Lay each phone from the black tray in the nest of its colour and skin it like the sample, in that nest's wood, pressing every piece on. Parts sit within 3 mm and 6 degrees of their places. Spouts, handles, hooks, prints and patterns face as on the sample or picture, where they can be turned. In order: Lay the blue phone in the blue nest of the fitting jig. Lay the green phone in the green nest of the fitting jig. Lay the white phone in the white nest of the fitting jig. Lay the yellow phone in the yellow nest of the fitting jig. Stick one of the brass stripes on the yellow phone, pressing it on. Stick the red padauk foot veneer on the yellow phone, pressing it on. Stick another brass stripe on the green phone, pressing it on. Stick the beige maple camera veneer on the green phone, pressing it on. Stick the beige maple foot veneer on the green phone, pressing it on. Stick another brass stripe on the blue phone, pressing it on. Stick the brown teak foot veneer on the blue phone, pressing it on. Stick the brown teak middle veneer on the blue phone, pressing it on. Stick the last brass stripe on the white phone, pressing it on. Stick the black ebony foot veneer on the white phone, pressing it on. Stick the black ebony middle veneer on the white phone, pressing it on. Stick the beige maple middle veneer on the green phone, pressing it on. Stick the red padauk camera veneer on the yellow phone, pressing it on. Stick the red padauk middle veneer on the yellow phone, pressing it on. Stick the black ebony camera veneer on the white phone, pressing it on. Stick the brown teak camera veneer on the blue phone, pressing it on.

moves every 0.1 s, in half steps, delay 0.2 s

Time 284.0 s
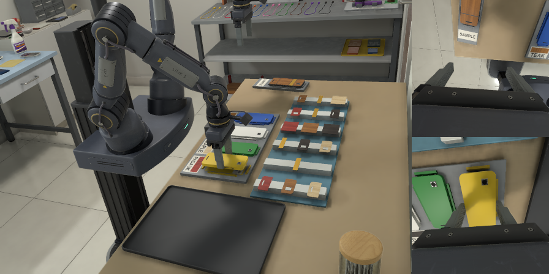C530 R489669506500600500461500408063e431557506 L522623649500600500461500408110e447548662

hold
hold
R499498498
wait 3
R499508498
R499516498
R499516498
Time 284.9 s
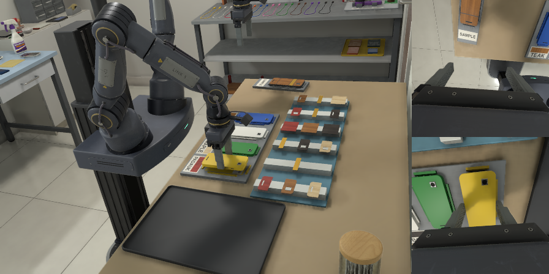C530 R489669505500600500462500408063e432558505 L522623649500600500461500408110e447548662

R497512499
R497508499
R498506501
R498504501
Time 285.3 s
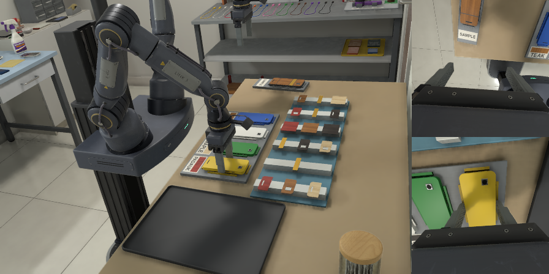C530 R489673505500600500462500408063e434559505 L522623649500600500461500408110e447548662

R497502499500500500511
hold
hold
hold
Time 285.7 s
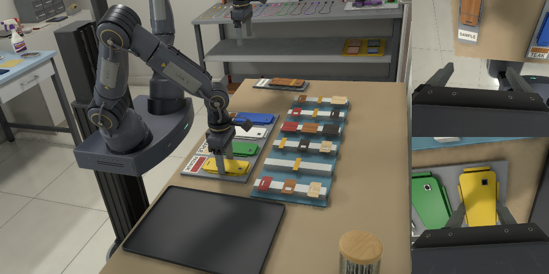C530 R489674505500600500462500408063e434559505 L522623649500600500461500408110e447548662

hold
hold
R498486501
R503468501
R521454495
